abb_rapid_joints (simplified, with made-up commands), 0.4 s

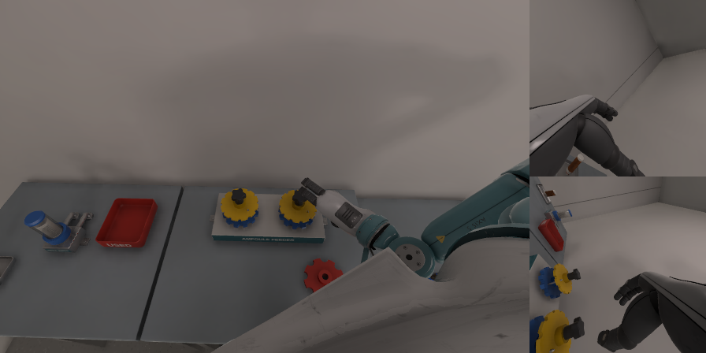R joints 49 78 -122 136 -69 -74 94, 312 -290 1074, 72 -18 -66, 66 47 59, 59, tips 15 10 124, 21 83 125, 5 84 126. L joints -34 16 11 113 44 28 56, 364 375 1142, 92 -36 13, -31 -90 -29, 96, tips 15 12 123, 21 -106 124, 4 -106 125. Torso joints 496. Base. Head -28 51. Camera 88 -36 1548, 56 -30 -78, -47 -88 0
T_ROB_R: MoveAbsJ [48.6,78.2,-122.3,136.3,-69.5,-74.3,94.4], v10, fine, tool0;
T_ROB_R: g_MoveTo 58.6;
T_ROB_R: Set_thumb [14.7,10.0,124.1];
T_ROB_R: Set_index [21.3,83.4,125.1];
T_ROB_R: Set_middle [4.6,83.8,125.7];
T_ROB_L: MoveAbsJ [-33.6,15.7,11.2,113.3,43.7,28.4,55.9], v10, fine, tool0;
T_ROB_L: g_MoveTo 96.0;
T_ROB_L: Set_thumb [15.1,11.9,123.1];
T_ROB_L: Set_index [21.2,-105.6,124.3];
T_ROB_L: Set_middle [4.1,-106.2,125.3];
Set_torso [496.1];
Set_base [0.0,0.0,0.0];
Set_head [-28.1,51.0];

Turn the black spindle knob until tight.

T_ROB_R: MoveAbsJ [48.7,80.6,-122.7,134.3,-75.6,-69.7,97.9], v30, fine, tool0;
T_ROB_R: g_MoveTo 58.9;
T_ROB_R: Set_thumb [14.3,9.2,124.1];
T_ROB_R: Set_middle [4.7,83.4,125.7];
T_ROB_L: MoveAbsJ [-33.6,15.7,11.2,113.4,43.7,28.3,55.8], v10, fine, tool0;
Set_base [0.1,0.1,0.0];
